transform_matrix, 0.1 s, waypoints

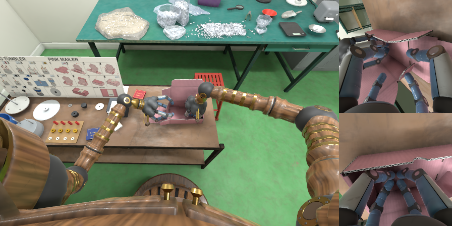R 625 -57 23, 11 16 -98, 65 74 19, 14, tips 0 -16 178, 18 0 179, 0 18 179, -19 0 179. L 599 90 65, 27 -79 -56, -61 31 -73, 81, tips 0 50 179, 50 0 179, 0 -51 178, -50 0 179. Base. Camera 101 10 858, 52 7 -85, 14 -99 0
right matrix: -0.754 0.648 0.107 0.625 0.656 0.737 0.161 -0.057 0.025 0.192 -0.981 0.023; gripper: 0.014; thumb: 0.000 -0.016 0.178; index: 0.018 0.000 0.179; middle: 0.000 0.018 0.179; ring: -0.019 0.000 0.179
left matrix: -0.747 -0.610 0.266 0.599 -0.534 0.311 -0.786 0.090 0.397 -0.729 -0.558 0.065; gripper: 0.081; thumb: 0.000 0.050 0.179; index: 0.050 0.000 0.179; middle: 0.000 -0.051 0.178; ring: -0.050 0.000 0.179
base: 0.000 0.000 0.000

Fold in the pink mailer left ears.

right matrix: -0.754 0.649 0.104 0.624 0.656 0.737 0.163 -0.060 0.029 0.191 -0.981 0.011; gripper: 0.034; thumb: 0.000 -0.036 0.186; ring: -0.025 0.001 0.182
left matrix: -0.754 -0.603 0.261 0.580 -0.527 0.319 -0.788 0.132 0.392 -0.732 -0.558 0.065; gripper: 0.080; index: 0.051 0.000 0.179
base: 0.000 0.000 -0.001
